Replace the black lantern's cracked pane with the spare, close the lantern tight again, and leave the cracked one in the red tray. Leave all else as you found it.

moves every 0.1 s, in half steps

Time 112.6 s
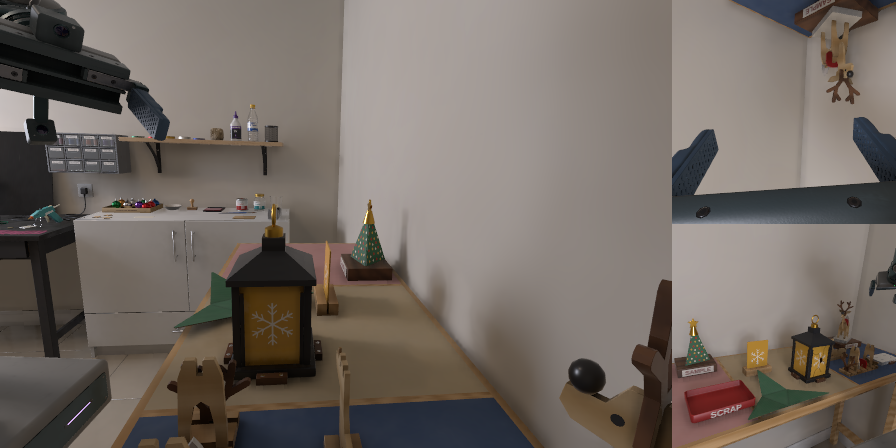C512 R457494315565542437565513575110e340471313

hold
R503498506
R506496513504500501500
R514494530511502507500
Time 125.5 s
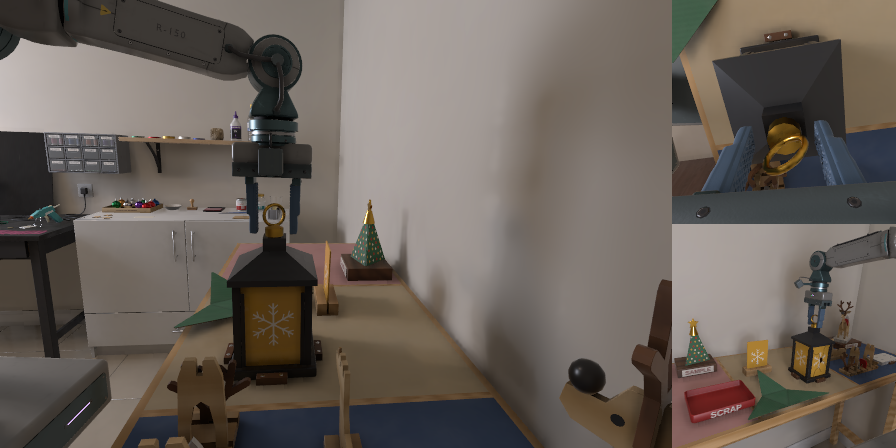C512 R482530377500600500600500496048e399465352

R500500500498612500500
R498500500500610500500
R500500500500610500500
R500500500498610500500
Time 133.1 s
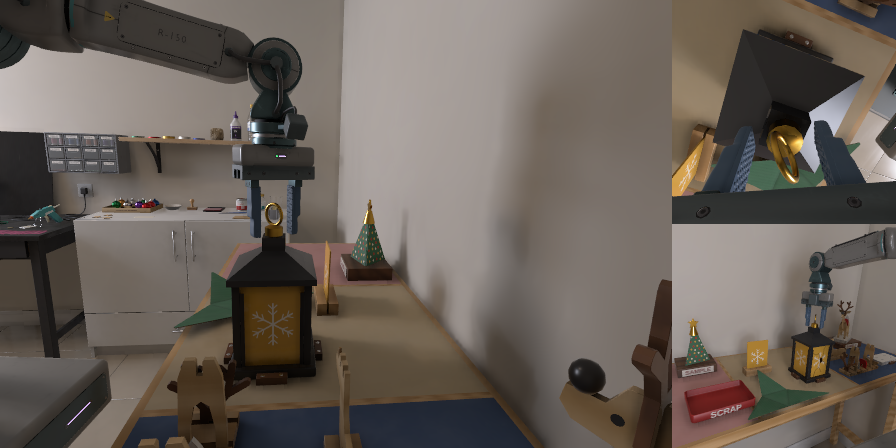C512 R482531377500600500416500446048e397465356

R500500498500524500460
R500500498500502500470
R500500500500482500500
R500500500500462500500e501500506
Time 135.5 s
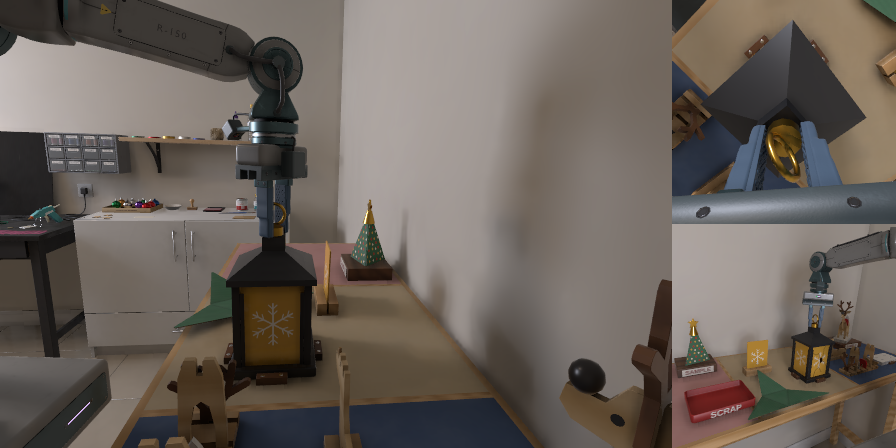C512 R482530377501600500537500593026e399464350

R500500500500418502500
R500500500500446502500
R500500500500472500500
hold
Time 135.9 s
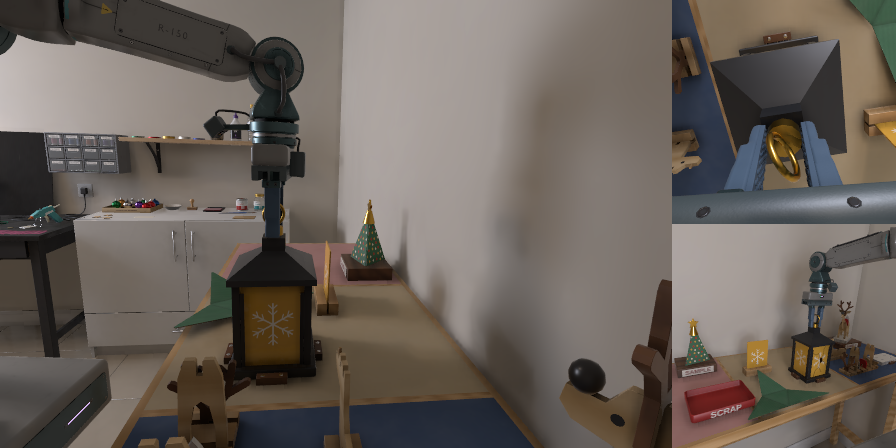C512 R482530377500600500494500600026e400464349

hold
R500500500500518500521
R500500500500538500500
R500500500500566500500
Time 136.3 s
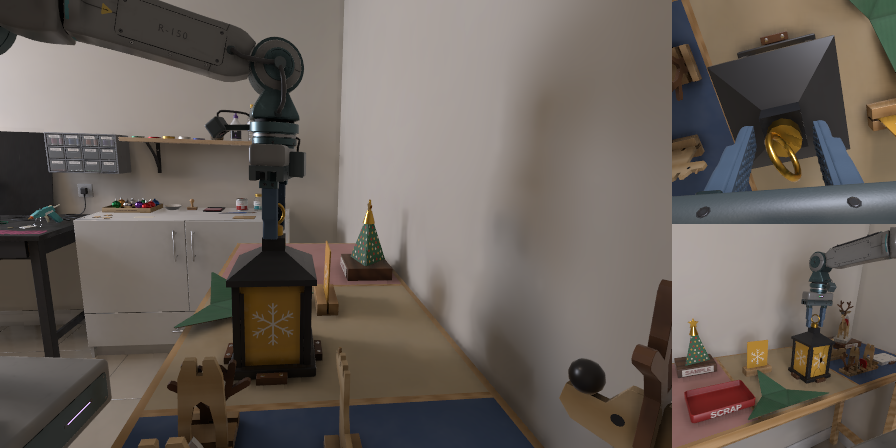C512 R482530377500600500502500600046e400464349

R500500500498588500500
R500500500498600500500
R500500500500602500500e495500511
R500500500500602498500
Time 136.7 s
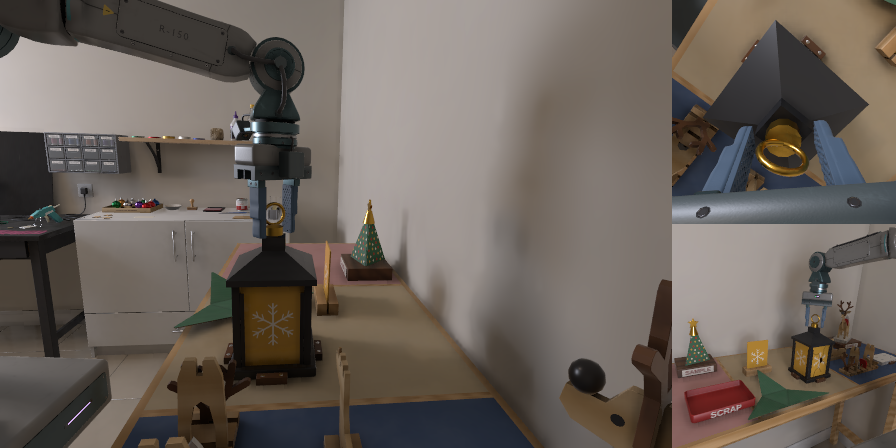C512 R482530377500600500568500573047e399464351

R500500500498602498500
R500500498498604500500
R500500498500604500500
R500500500500602500500
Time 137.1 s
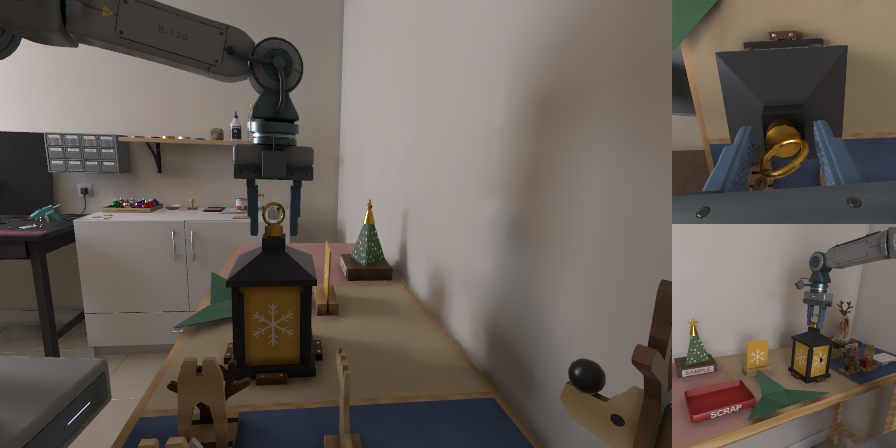C512 R482531377500600500599500517047e399464352

R500500500500602500500
R500500502498602500500
R500500500498604500500
R500500500500604500500
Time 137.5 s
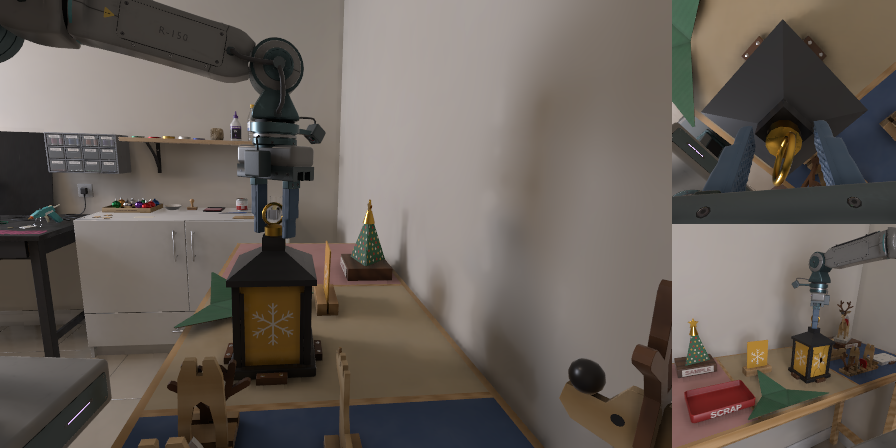C512 R482531377500600500578500437047e399465353

R500500498500602500500
R500498500498602500500
R500500500498598500500
R500500500500578498500
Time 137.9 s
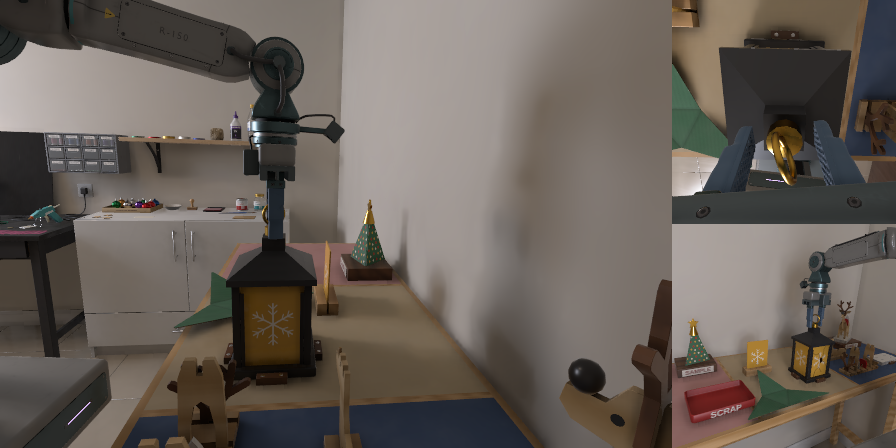C512 R482530377500600500516500401047e399465354

R500500500500552498460e495502509
R500498500500524500460
R500500502500502500460
R500500500500482500490
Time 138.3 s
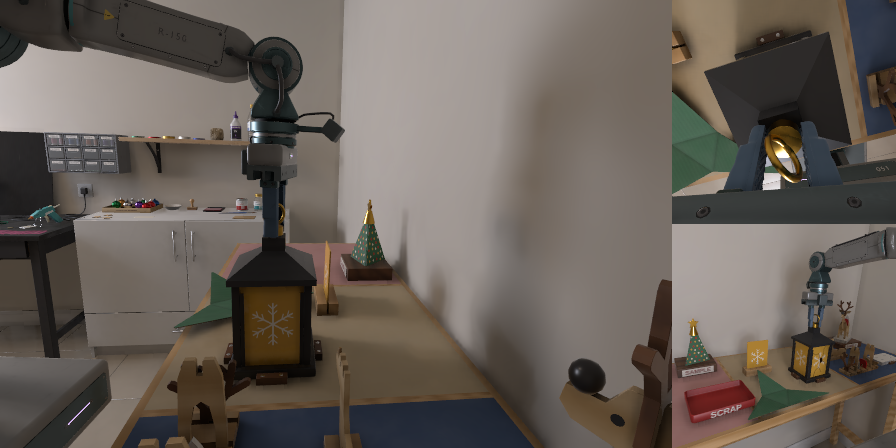C512 R482530377500600500493500400027e398465355

R500500500500462500490
R500500500500436500490
R500500500500414502500
R500500500500404502500
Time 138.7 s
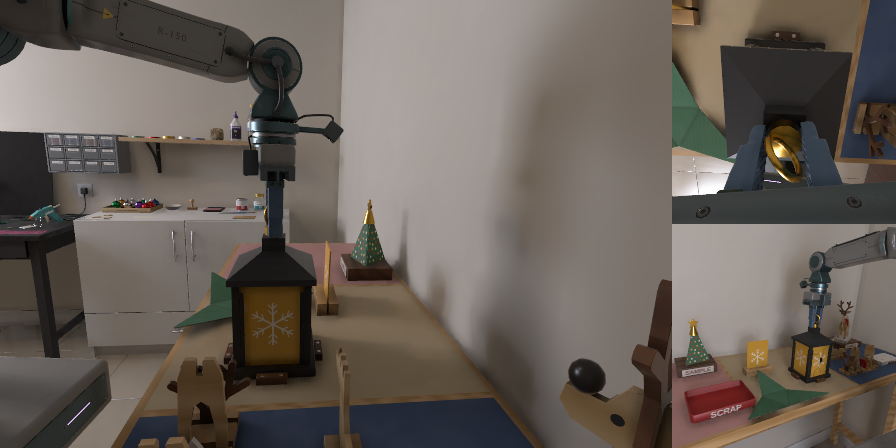C512 R482530377500600500527500404027e398465354

R500500500502402502500
R500500500502402500500
R500500500502400502500
R500500500502400502500
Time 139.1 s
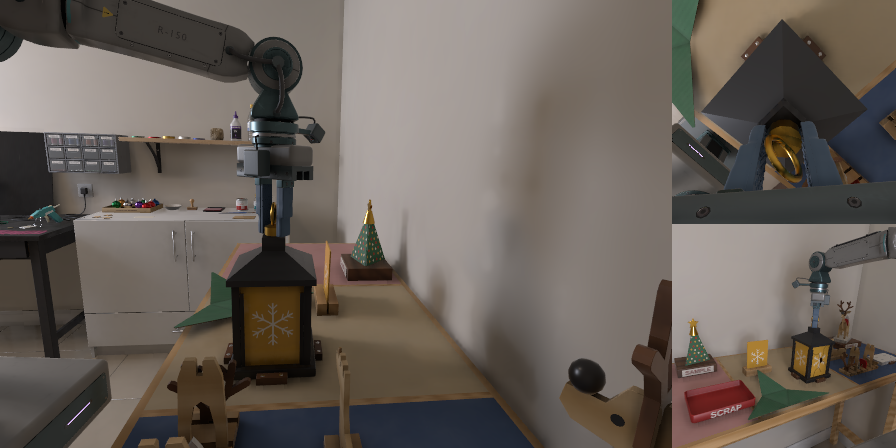C512 R482530377500600500583499445027e399465352

R500500500502402502500
R500500500502402502500
R500500500502406502500
R502500500500424502500
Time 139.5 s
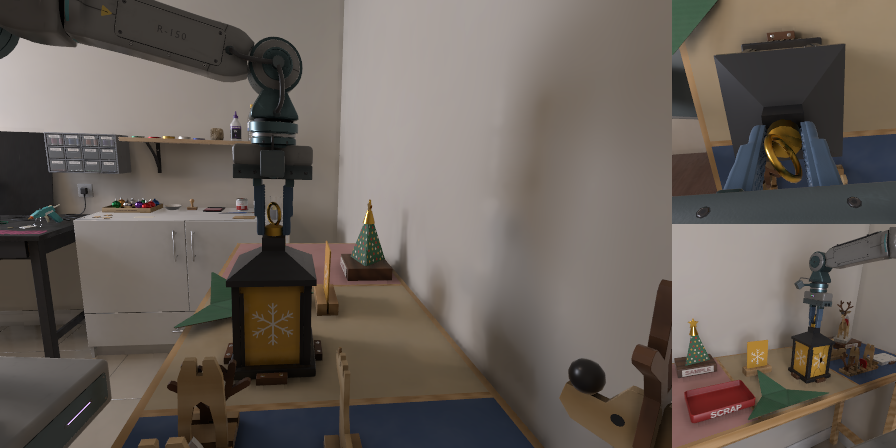C512 R482530377501600500598499521027e399464351

R502500500500448502500
R500500498500474502500
hold
hold
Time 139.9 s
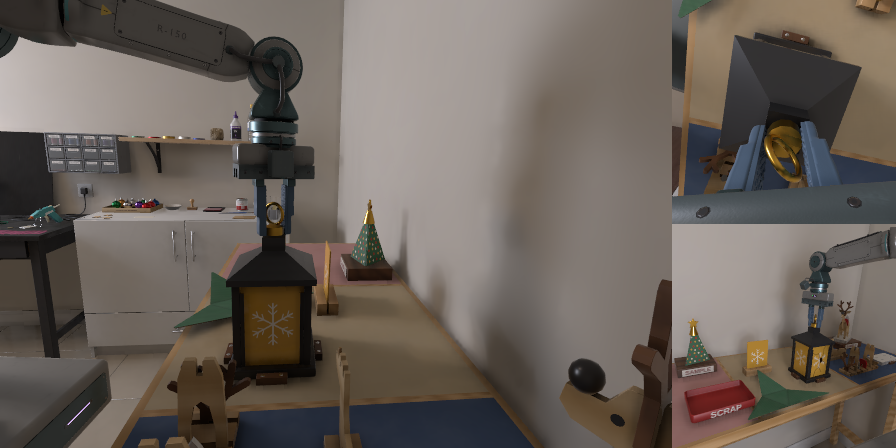C512 R482530377501600500590500544027e399464351

hold
R502500500500516502521
R502500500500536500500
R500500500500566500500e499500510
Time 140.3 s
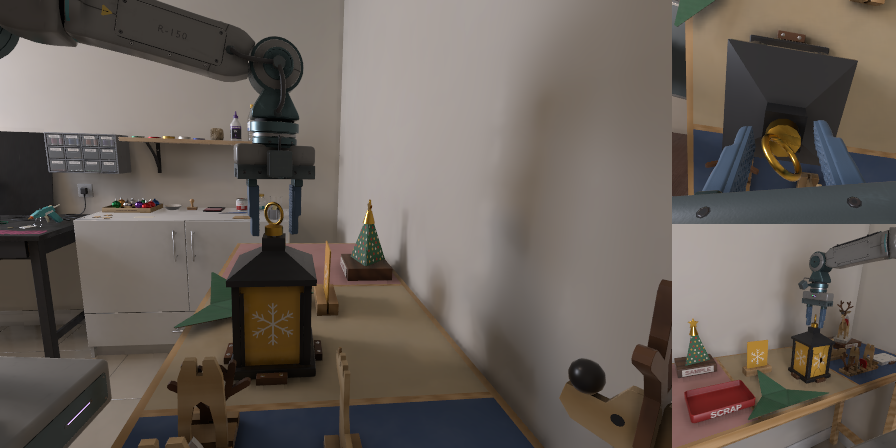C512 R483530377501600500594499533048e399465351

R498500500498590500500
R498500500498600500500
R500500500500602500500
R500500500500602500500
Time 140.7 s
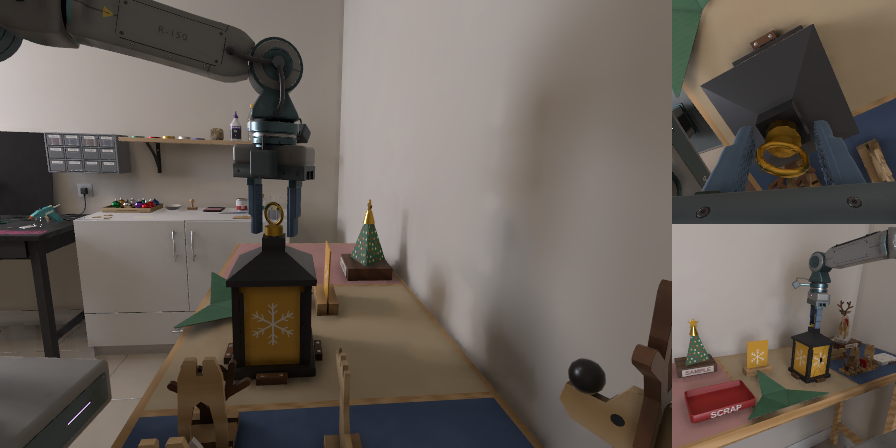C512 R482530377500600500594500465048e399464352

R500500500500602500500
R500500500500604500500
R500500498500604500500
R500500500498602500500
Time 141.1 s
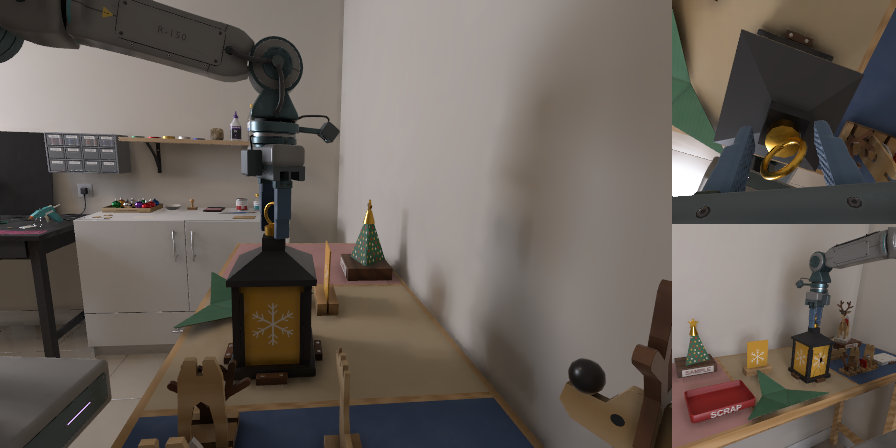C512 R482530377500600500545500410048e398465353

R500500500498602500500
R500500500500604498500
R500500500500604498500e496500513
R500500500500602500500
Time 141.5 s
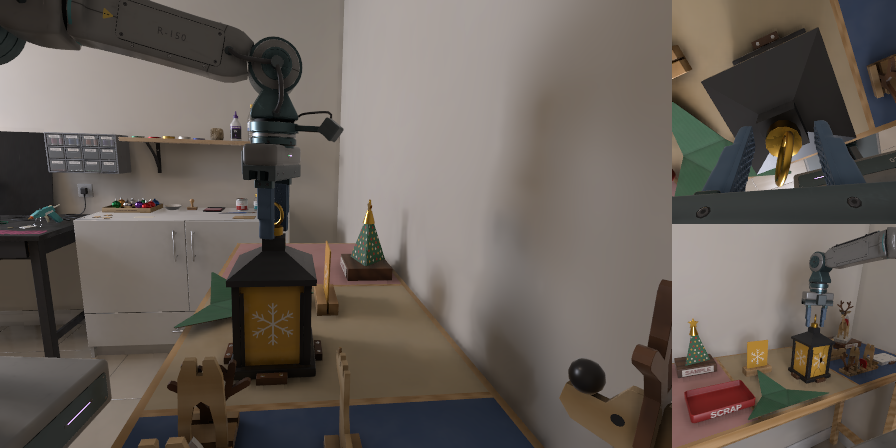C512 R482530377500600500471500404048e398465355

R500500502500602500500
R500498498500604500500
R500498498500600500500
R500500500498578500500
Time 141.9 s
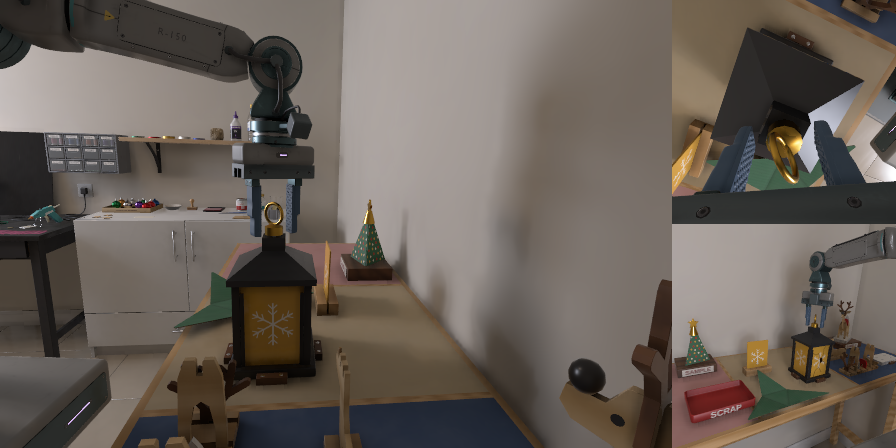C512 R482530377500600500414500449048e398465357

R500500500498550498460
R500500500500524498460
R500500500500502500470
R500498500500482500500
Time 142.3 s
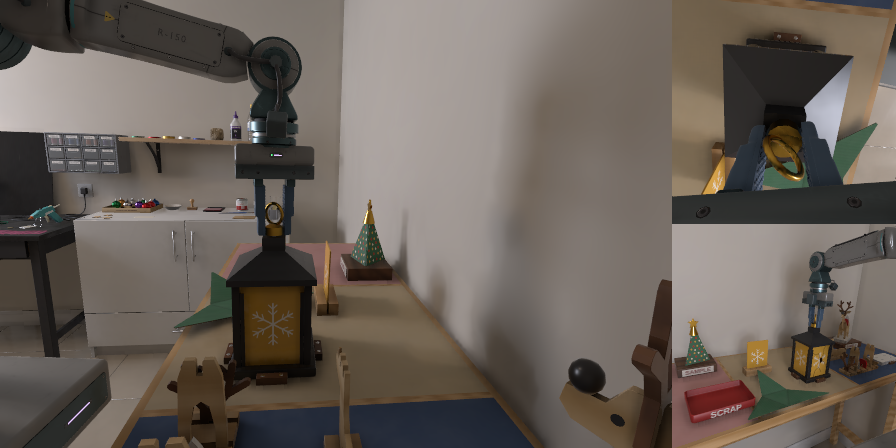C512 R482530377500600500405500469027e397465357

R500498500500462500500
R500498500502434502500
R500498500502408502500
R500500500500396502500
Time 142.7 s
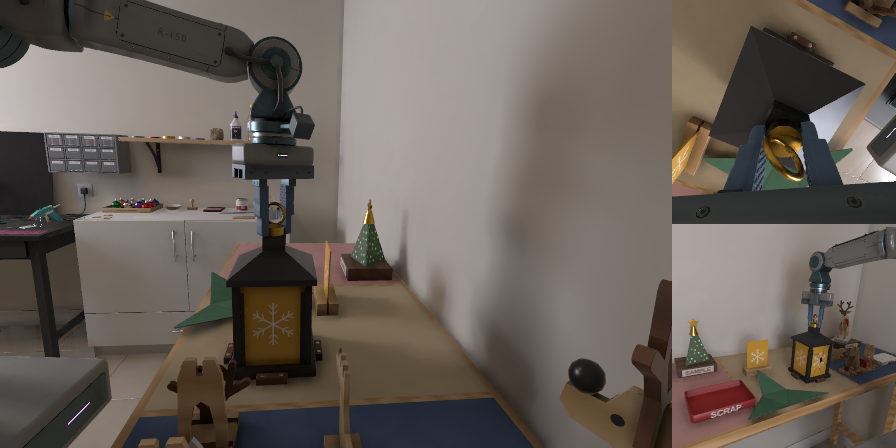C512 R482530377500600500428500431027e398465356

R500500500500396502500
R500500500500396502500
R500500500500394502500
R500500500500394502500
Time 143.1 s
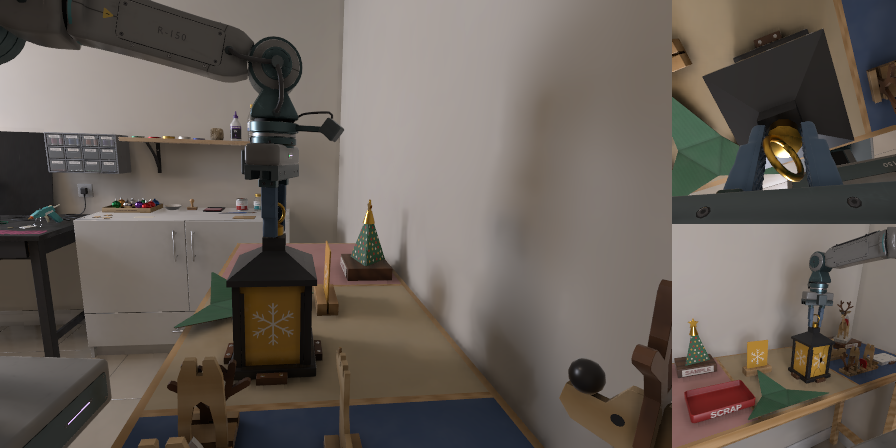C512 R482530377500600500486500401027e398465354

R500500500500394502500e500502500
R500500500500394502500
R500500500502394502500
R500500500502394502500
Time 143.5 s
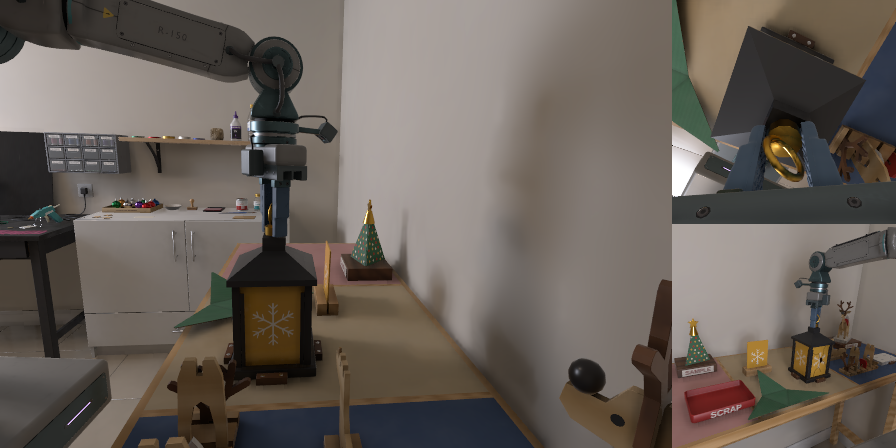C512 R482530377500600500567500425027e398465353

R500500500502394502500
R500500500502394502500
R500500500502394502500
R500500500502394502500
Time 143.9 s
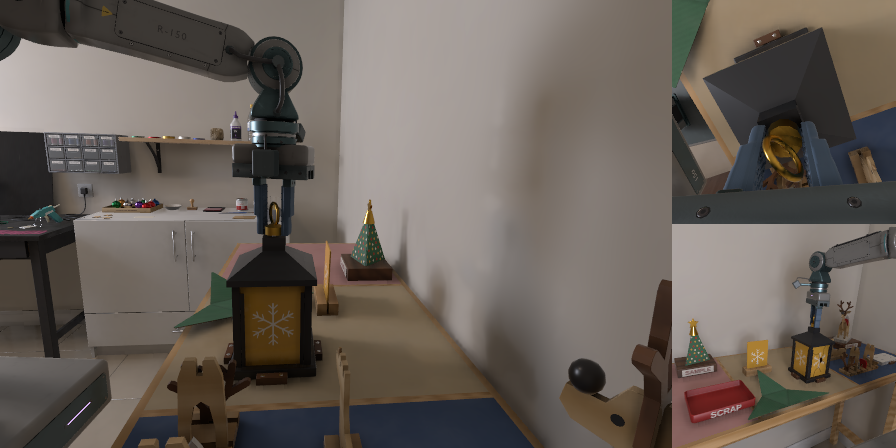C512 R482530377501600500600499493027e399464352

R500500500500394502500
R500500500500394502500
R500500500500396502500
R500500500500396502500
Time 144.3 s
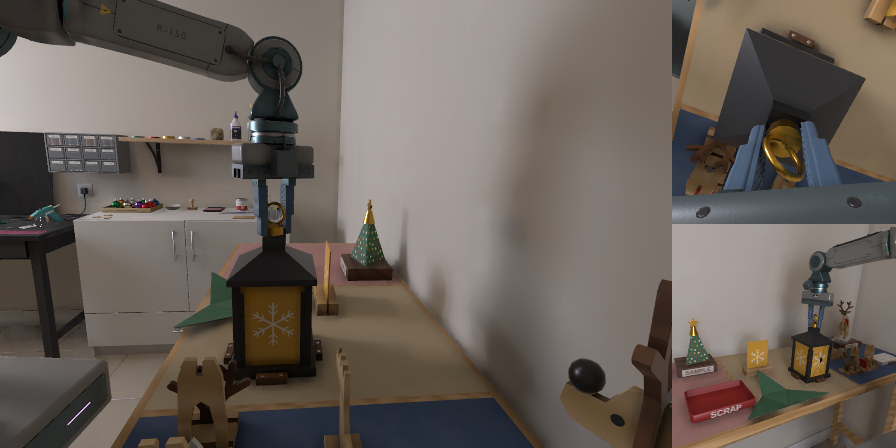C512 R482530377501600500577499564027e399464350

R500500500500398502500e502500504
R500500500500420502500
R500500500500446502500
R500500500500474502500
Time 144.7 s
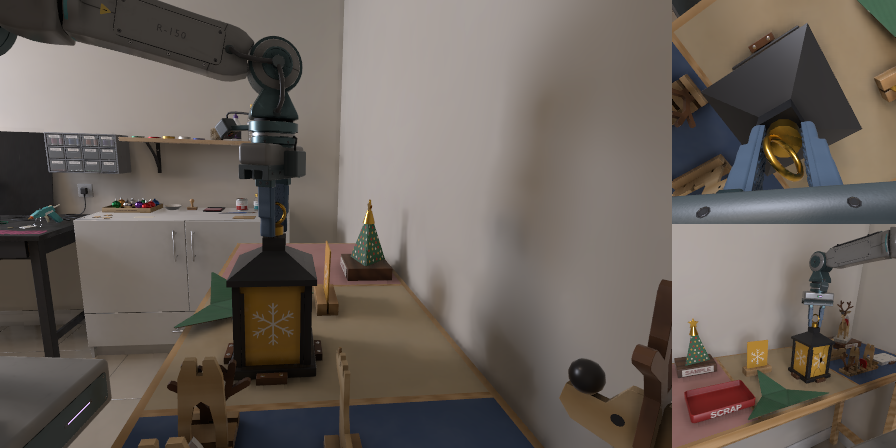C512 R482530377501600500529500596027e399464350

hold
hold
R500500500500516500521
R500500500500536500500
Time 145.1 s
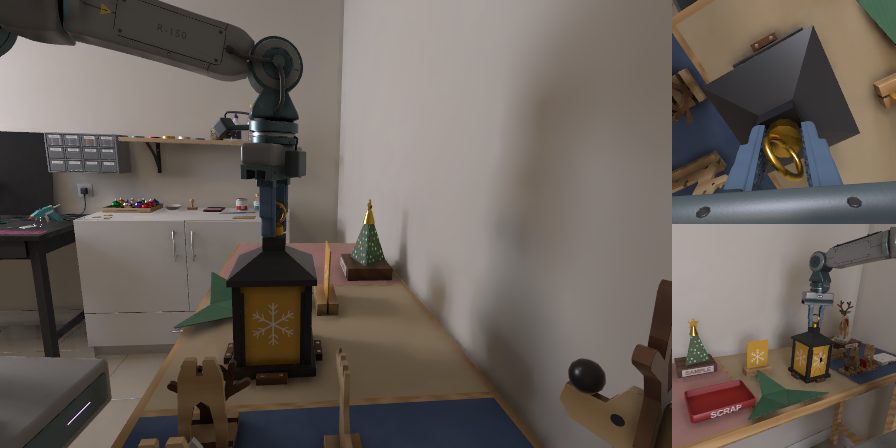C512 R482530377501600500526500596027e399464350

R500500500498566502500
R500500500498592502500
R500500500498604500500
R500500498500606498500
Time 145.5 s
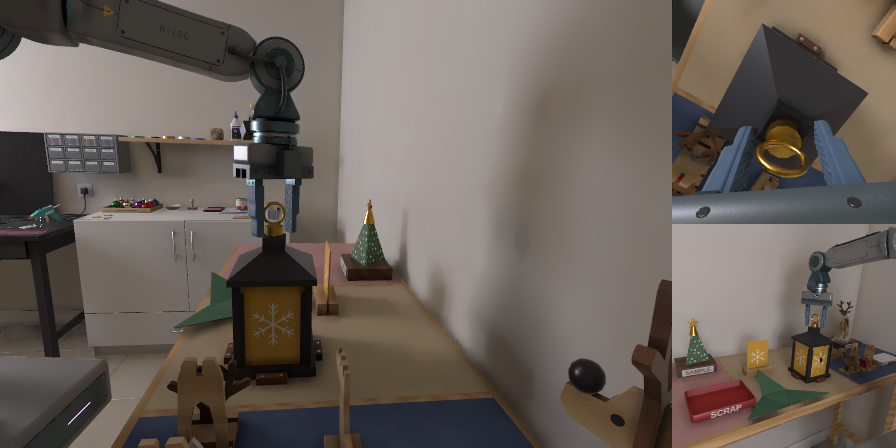C512 R482530377500600500578500563048e399464351

R500500498500608498500
R500500500500608500500
R500500500498608500500
R500500500498606500500
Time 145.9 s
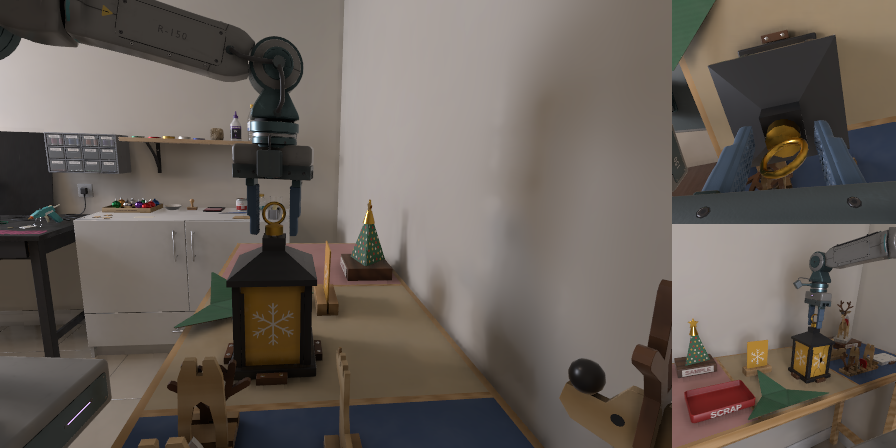C512 R482530377500600500599500489048e399464352

R500498500500606500500
R500498500500606500500
R500500500500608500500e496502513
R500500500498608500500
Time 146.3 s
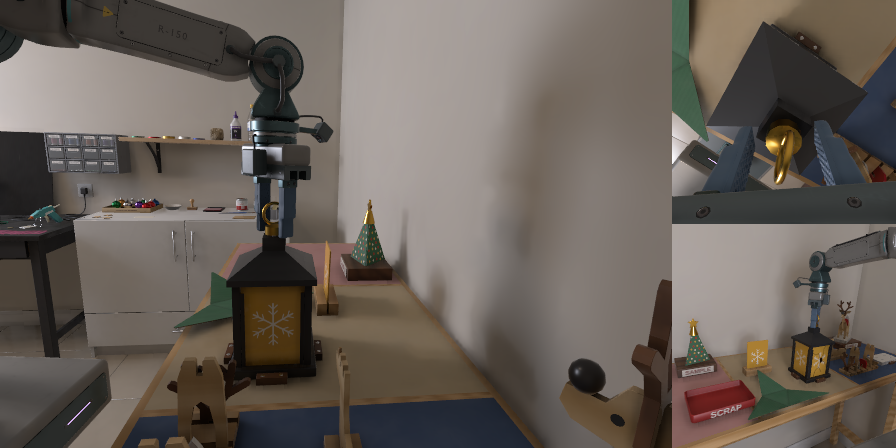C512 R482530377500600500571500430048e398465353

R500500500498606500500
R500500500498606498500
R500500500500608498500
R500500500500608498500
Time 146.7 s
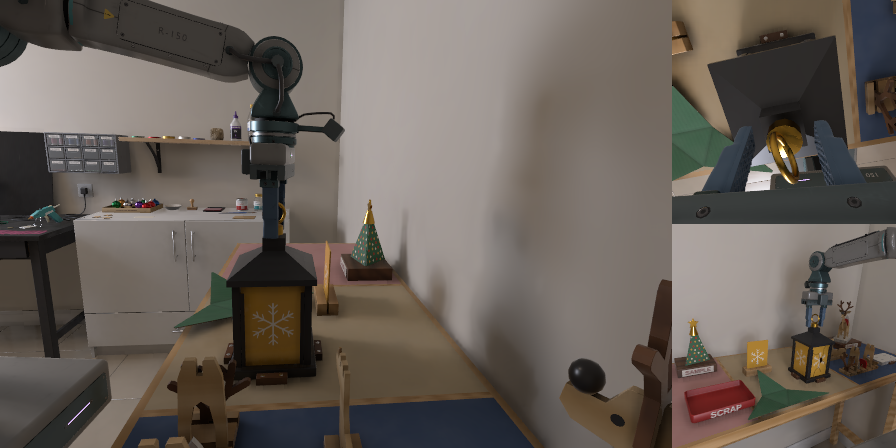C512 R482530377500600500491500400048e398465355

R500500498500606500500
R500500500500606500500
R500500500500606500500
R500500500500608500500
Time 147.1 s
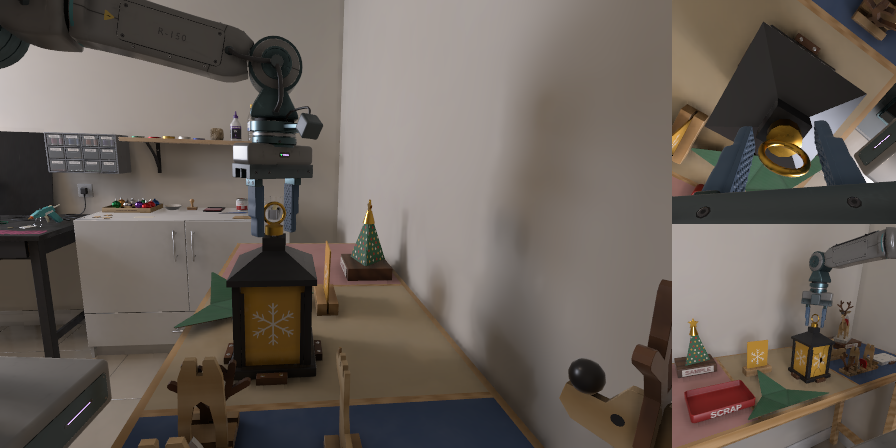C512 R482530377500600500424500435048e398465356

R500500500500608500500
R500498500498606498500
R500498500498606498500e496502517
R500500500500602500500
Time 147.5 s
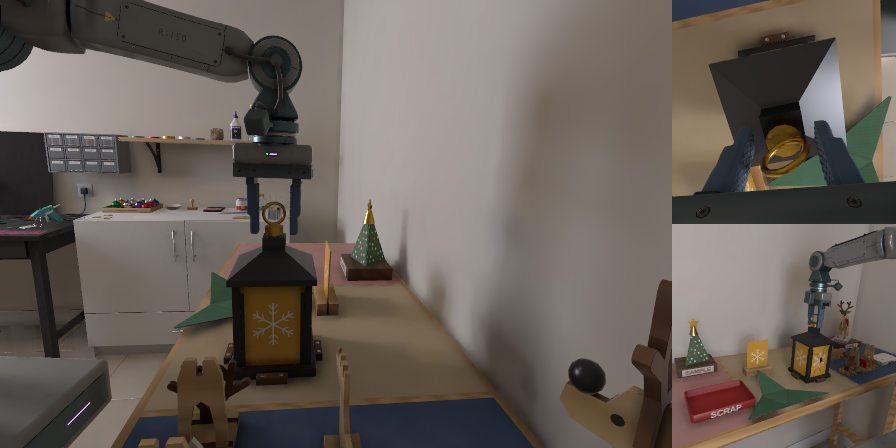C512 R483530377500600500400500508048e397465358

R500500500500580500500
R500500498500552500460
R500500500500524500460
R500500500500502500461
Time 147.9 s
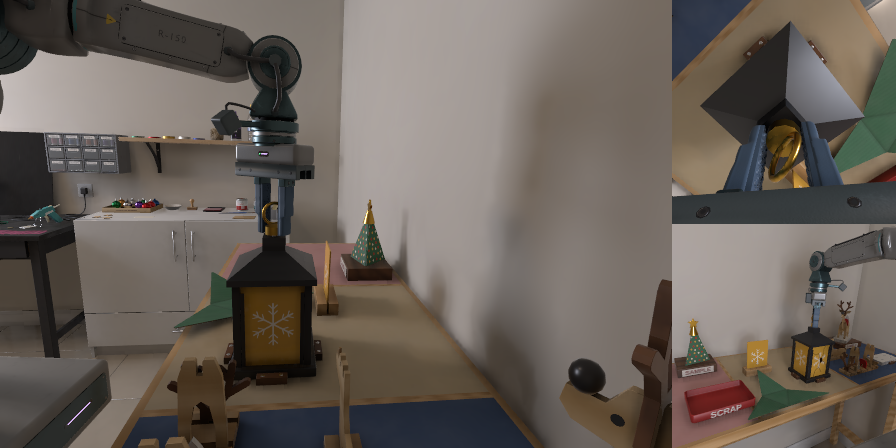C512 R482530377500600500412500548027e397466360

R500500500500482500500
R500500500500464500500
R500500500500432500500
R500500500500406500500
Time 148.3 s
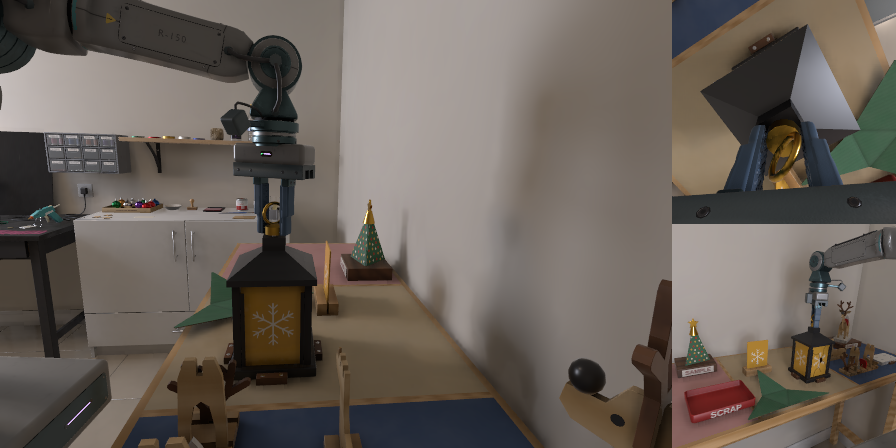C512 R482530377500600500403500522027e397465358

R500500500500394500500
R500500500500392500500
R500500500502390502500
R500500500502390502500
